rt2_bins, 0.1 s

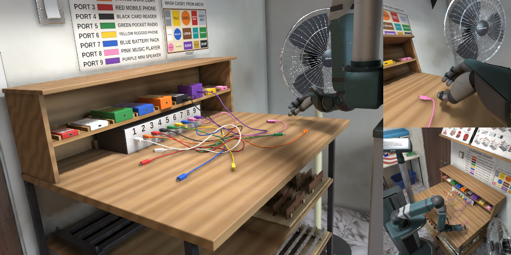R 317 491 829, -7 85 -53, 93 24 26, 26, tips 15 26 125, 24 67 126, 6 67 126. Base. Camera -884 5 1117, 75 61 -25, 61 -79 -8

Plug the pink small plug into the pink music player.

0 126 133 125 127 127 130 186 128 128 128 128 128 128 128 128 128 128 128 128
